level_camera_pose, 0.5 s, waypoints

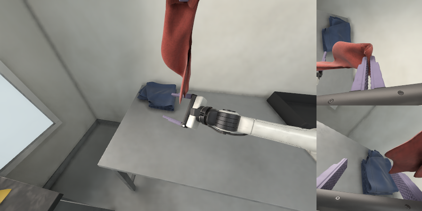R 61 368 391, -61 39 69, 37 -62 69, 111. L 61 -28 351, 1 54 84, 1 -84 54, 6. Base. Head 6 43. Camera 564, 0 68 73, 100 0 0
R515592348439539569537438569111 L515493338501554584501416554006 B500500500 E500500

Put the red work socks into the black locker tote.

R520594352467552579547437561111 L515493338501554584501416554000 E501500
